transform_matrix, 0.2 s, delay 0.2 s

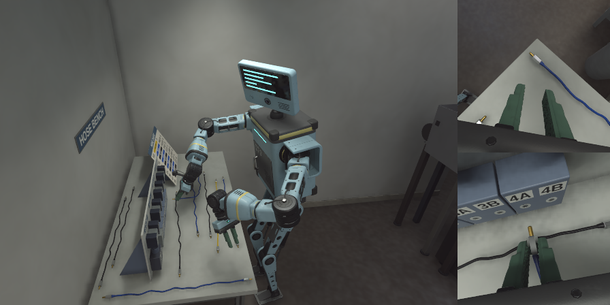R 568 -67 84, 49 -7 -87, -14 -99 0, 14. L 375 402 151, -22 46 -86, 92 40 -2, 25. Base. Camera 635 1224 1085, -24 -84 -49, -96 27 1
right matrix: 0.859 -0.142 0.493 0.568 -0.125 -0.990 -0.068 -0.067 0.497 -0.004 -0.868 0.084; gripper: 0.014
left matrix: -0.330 0.918 -0.219 0.375 0.798 0.395 0.455 0.402 0.505 -0.025 -0.863 0.151; gripper: 0.025
base: 0.000 0.000 0.000

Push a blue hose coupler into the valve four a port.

right matrix: 0.857 -0.144 0.494 0.586 -0.128 -0.990 -0.067 -0.065 0.499 -0.006 -0.867 0.077; gripper: 0.000
left matrix: -0.330 0.918 -0.220 0.375 0.798 0.395 0.455 0.402 0.505 -0.025 -0.863 0.151
